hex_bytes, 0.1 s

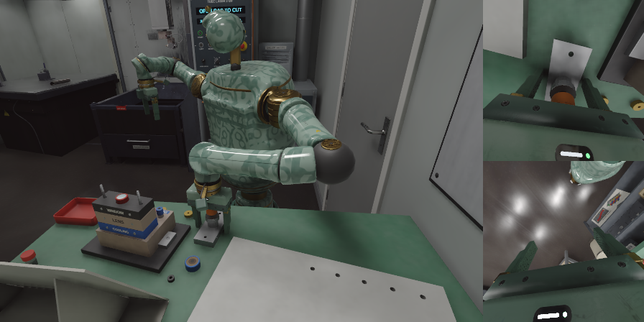R -409 311 1126, 0 100 0, 61 0 -79, 110. L -92 479 567, 0 100 1, -95 0 30, 76. Base. Camera 497, -1 44 90, 100 2 0

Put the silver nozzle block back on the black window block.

8008008008008008000008008008008008008004F6800800800
